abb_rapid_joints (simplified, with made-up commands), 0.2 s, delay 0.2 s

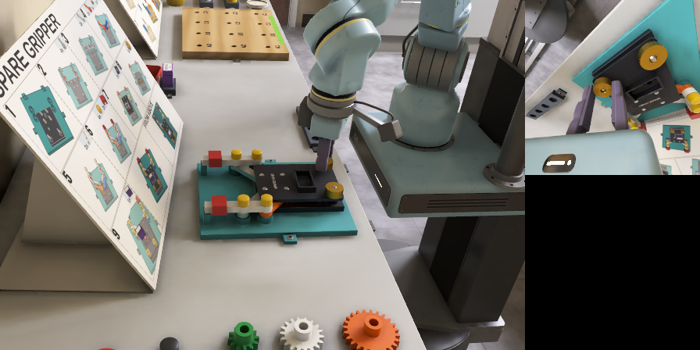R joints -57 25 -12 107 -9 57 52, 377 351 903, 0 0 -100, 43 90 0, 25. Torso joints 416. Camera 582 1030 1337, -14 -82 -55, -99 12 7
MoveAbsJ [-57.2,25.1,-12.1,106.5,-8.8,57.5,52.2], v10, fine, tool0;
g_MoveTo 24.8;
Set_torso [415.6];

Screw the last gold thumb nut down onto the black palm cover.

MoveAbsJ [-66.4,26.5,-26.2,106.9,-0.9,58.6,92.8], v300, fine, tool0;
g_MoveTo 16.9;
